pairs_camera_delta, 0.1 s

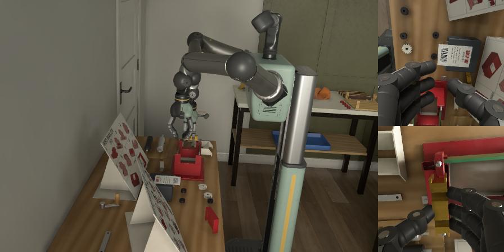R 1 49 2026, -5 92 38, -3 38 -92, 13, tips 0 -16 144, 23 15 146, 0 15 146, -23 15 146. L -36 38 1609, -5 93 36, -100 -6 1, 14, tips 0 17 145, 23 -15 146, 0 -15 146, -23 -15 146. Base. Camera 909, 6 -93 -35

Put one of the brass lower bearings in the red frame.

R: position x=-2 y=+6 z=+3 rotation rx=+0.7 ry=+0.2 rz=-0.4 grip=-13 thumb thumb_x=+0 thumb_y=+30 thumb_z=-16 index index_x=+0 index_y=-22 index_z=-10 middle middle_x=+0 middle_y=-22 middle_z=-11 ring ring_x=+0 ring_y=-21 ring_z=-11 | L: position x=-1 y=+0 z=+0 rotation rx=+0.0 ry=+0.0 rz=-0.1 grip=+1 thumb thumb_x=+0 thumb_y=+1 thumb_z=+0 index index_x=+0 index_y=+0 index_z=+0 middle middle_x=+0 middle_y=+0 middle_z=+0 ring ring_x=+0 ring_y=-1 ring_z=+0 | base forward=+0 left=+0 turn_left=+0.0
